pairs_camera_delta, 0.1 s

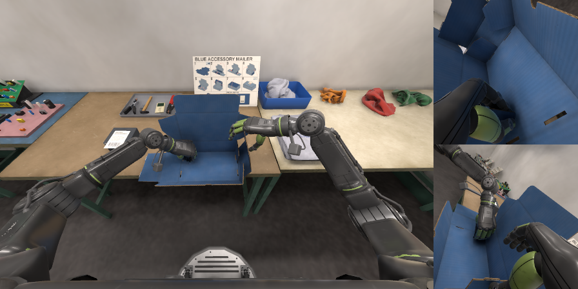R 92 -6 547, -35 50 79, -85 -52 -5, 69, tips 15 6 124, 21 90 125, 4 90 125, -13 91 122, -27 92 108. L -128 69 700, -2 44 90, -99 9 -7, 0, tips 16 -37 124, 20 -52 124, 5 -46 123, -12 -48 120, -28 -50 108. Base. Head 0 48. Camera 583, 0 -67 -74

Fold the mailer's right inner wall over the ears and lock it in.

R: position x=+48 y=+11 z=-7 rotation rx=+0.5 ry=+4.3 rz=+6.9 grip=+7 thumb thumb_x=+0 thumb_y=-5 thumb_z=+0 index index_x=+0 index_y=+2 index_z=+0 middle middle_x=+0 middle_y=+2 middle_z=+0 ring ring_x=+0 ring_y=+2 ring_z=+0 little little_x=+0 little_y=+1 little_z=-1 | L: position x=+0 y=+13 z=+9 rotation rx=-0.8 ry=-0.1 rz=+0.6 thumb thumb_x=+2 thumb_y=-29 thumb_z=-14 index index_x=+0 index_y=+12 index_z=-5 middle middle_x=+0 middle_y=+4 middle_z=-2 ring ring_x=+0 ring_y=+0 ring_z=+0 little little_x=+0 little_y=+1 little_z=+0 | base forward=+0 left=+0 turn_left=+0.0
